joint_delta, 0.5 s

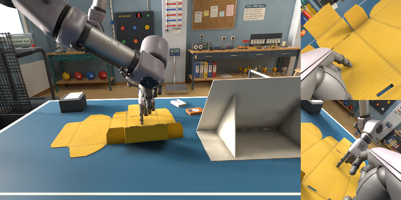R joints -50 19 107 -117 56 77, 74 -156 163, 1 5 -100, 14 99 5, 26, tips 16 18 108, 23 75 110, 5 43 74, -11 40 66, -27 38 59. L joints -27 -2 71 -138 59 52, 98 64 13, 0 0 -100, 17 99 0, 72, tips 15 12 123, 26 -106 124, 5 -43 75, -11 -40 66, -27 -38 60. Torso joints 679. Base. Camera -50 -731 401, 21 91 -35, 97 -24 -4

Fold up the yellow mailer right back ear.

R523417489416531499511t500492507i501508507m500500499r500500499l500499500 L466498576484526537485t500492501i499514501m500500500r500500500l500500500
